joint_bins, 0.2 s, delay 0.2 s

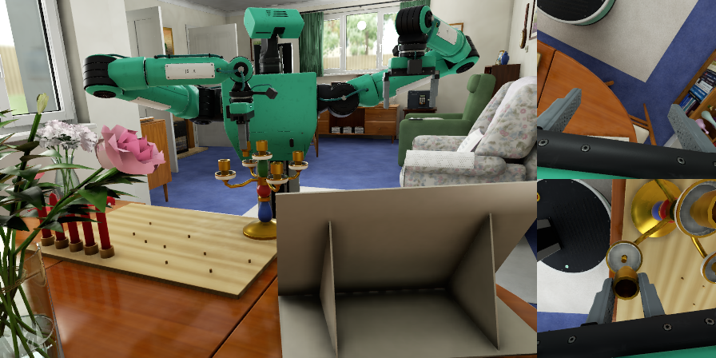R joints 108 28 -86 130 110 -89 -164, 354 -54 245, 0 0 -100, 100 -5 0, 29. L joints 11 108 17 126 122 -101 41, 352 406 344, 0 0 -100, 0 100 0, 110. Torso joints 475. Base. Camera 1427 134 427, -96 -11 -26, -10 99 -5

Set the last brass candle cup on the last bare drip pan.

127 125 127 127 127 129 129 40 128 128 128 128 128 128 128 255 128 128 128 128
